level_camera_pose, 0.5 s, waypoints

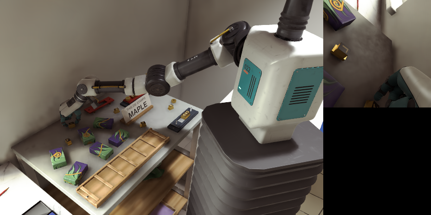R -386 770 940, -12 98 19, -84 0 -54, 19, tips 15 23 125, 15 71 125, 6 44 74, -10 40 66, -22 38 59. Base. Camera 1654, 2 58 82, 100 -4 0
R404692485488598519416500446019t500500500i500500500m500500500r500500500l500500500 B500500500

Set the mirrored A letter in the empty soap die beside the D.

R404693485488598519416500446005t500509499i500489501l501500499
